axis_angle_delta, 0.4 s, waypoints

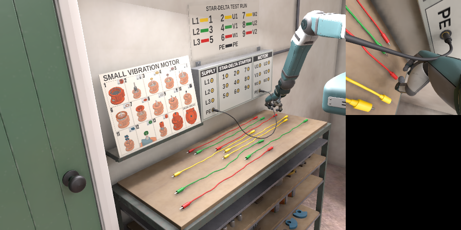R 608 -402 908, -5 -40 -92, 99 -13 0, 10, tips 17 29 106, 18 65 108, 6 43 75. Camera -183 1025 1472, 72 -61 -33, -66 -74 -9

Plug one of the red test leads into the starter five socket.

position: 0.0 0.0 -3.7; rotation: 0.30 -0.76 -0.58 0.8; gripper: 1.0; thumb: 0.0 0.0 0.0; index: 0.0 0.0 0.0; middle: 0.0 0.0 0.0
